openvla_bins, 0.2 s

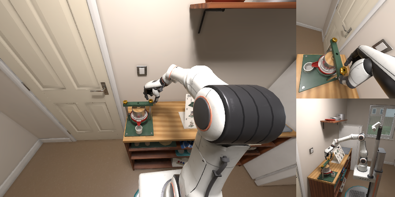R 22 10 783, -2 74 67, -79 -42 45, 27, tips 22 33 176, 21 101 179, 9 61 105, -14 56 92, -30 56 83. Base. Camera 775, 0 -76 -65

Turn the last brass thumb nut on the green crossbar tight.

116 138 117 126 130 126 51 128 128 128 128 128 128 128 128 128 129 128 129 128 128 129 128 128 128
